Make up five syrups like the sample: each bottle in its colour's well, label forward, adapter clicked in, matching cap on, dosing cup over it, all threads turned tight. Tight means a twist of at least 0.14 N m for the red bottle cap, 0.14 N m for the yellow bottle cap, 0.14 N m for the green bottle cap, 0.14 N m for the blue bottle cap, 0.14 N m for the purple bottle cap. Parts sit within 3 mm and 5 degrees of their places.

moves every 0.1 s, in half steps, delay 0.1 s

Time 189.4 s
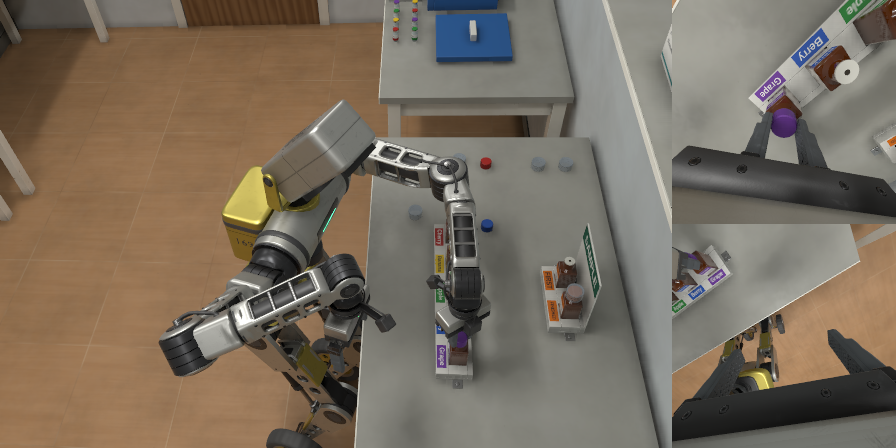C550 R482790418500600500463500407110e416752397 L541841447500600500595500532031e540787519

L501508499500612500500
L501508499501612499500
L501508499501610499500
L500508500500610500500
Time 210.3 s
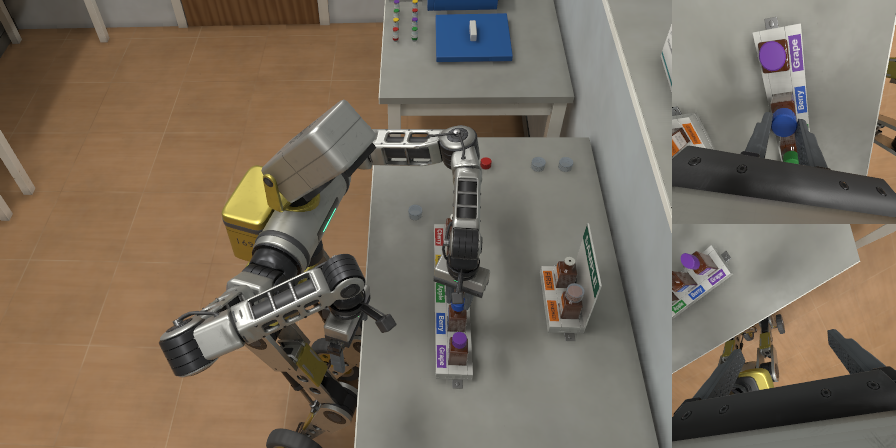C550 R482790417500600500463500407110e416752397 L542834467500600500411500545031e548781539

L503506508
L501508507
L501508507
L501508507
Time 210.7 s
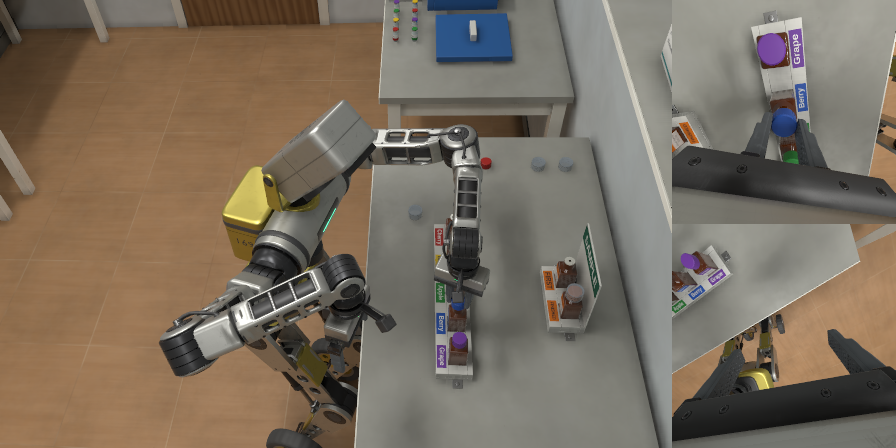C550 R482790417500600500463500407110e416752397 L542836469500600500411500545031e548782541

L503508506
L501508504
L500510500
L500510500
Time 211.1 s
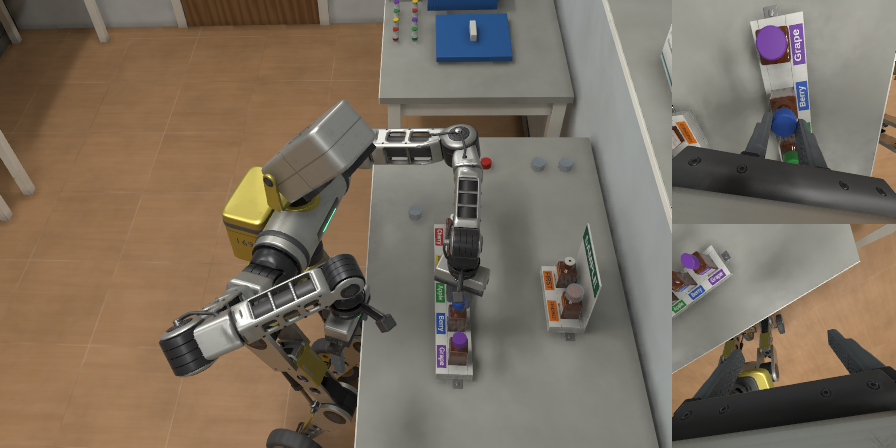C550 R482790417500600500463500407110e416752397 L543838470500600500411500545031e549783542

L500510500
L500510500
L500512500
L500510500
